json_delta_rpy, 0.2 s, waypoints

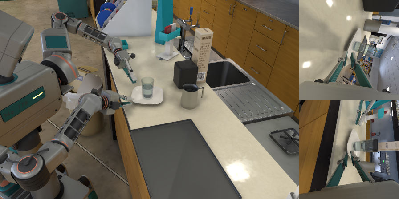R 413 348 45, 15 88 -46, 7 46 89, 14. L 324 535 45, 77 -43 -46, 40 -23 89, 14. Camera 987 -488 785, -39 71 -59, 87 48 1

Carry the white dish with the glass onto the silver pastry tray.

{"right": {"position": {"x": 1.2, "y": 6.8, "z": -5.2}, "grip": 0.10}, "left": {"position": {"x": 6.0, "y": -4.0, "z": -4.9}, "rotation": {"roll": 0.1, "pitch": 0.0, "yaw": -0.1}, "grip": 0.09}}
